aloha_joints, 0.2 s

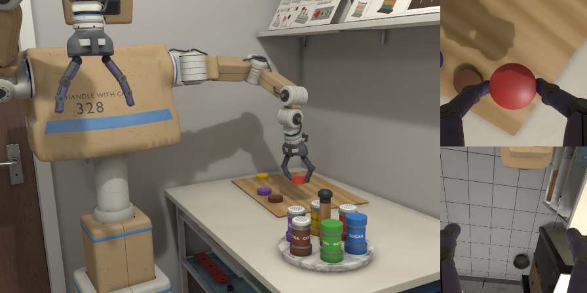R joints 142 -3 -121 70 -84 58 61, 394 -113 469, 0 0 -100, 0 100 0, 126, tips 0 -74 146, 0 74 147. L joints 95 109 -120 105 -70 -22 -70, 100 645 106, -10 23 -97, 91 41 0, 47, tips 0 31 145, 0 -32 146. Torso joints 618. Base. Camera 1365 -340 568, -86 46 -21, 48 88 -4
[1.659, 1.904, -2.103, 1.824, -1.221, -0.379, -1.225, 0.37, 0.000, 0.031, 0.145, 0.000, -0.032, 0.146, 2.470, -0.046, -2.106, 1.218, -1.458, 1.020, 1.064, 1.00, 0.000, -0.074, 0.146, 0.000, 0.074, 0.147, 0.618, 0.000, 0.000, 0.000]

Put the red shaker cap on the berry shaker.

[1.600, 1.742, -2.031, 1.822, -1.256, -0.341, -1.123, 0.26, 0.000, 0.002, 0.135, 0.000, 0.012, 0.127, 2.471, -0.046, -2.106, 1.218, -1.458, 1.021, 1.063, 1.00, 0.000, -0.074, 0.146, 0.000, 0.074, 0.147, 0.618, 0.000, 0.000, 0.000]
